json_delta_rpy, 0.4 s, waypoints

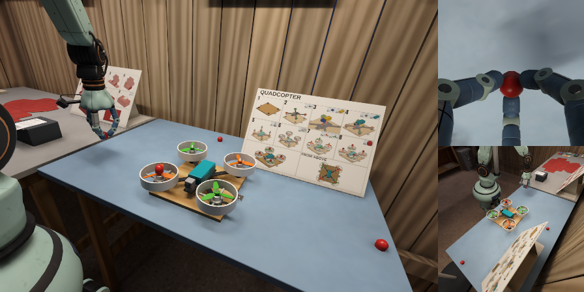R 326 175 112, 1 1 -100, 83 55 1, 18, tips 0 -17 146, 15 9 146, -14 8 146. Base. Camera -109 -419 406, 83 33 -45, 40 -92 7

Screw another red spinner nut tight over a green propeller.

{"arm": {"position": {"x": 38.9, "y": -81.5, "z": 4.3}, "rotation": {"roll": -0.8, "pitch": 0.0, "yaw": 34.9}, "grip": 0.02, "thumb": {"thumb_x": 0.0, "thumb_y": 14.6, "thumb_z": -6.9}, "index": {"index_x": -18.2, "index_y": -10.5, "index_z": -10.7}, "middle": {"middle_x": 17.9, "middle_y": -10.4, "middle_z": -11.3}}, "base": {"forward": -0.1, "left": -0.2, "turn_left": 0.0}}
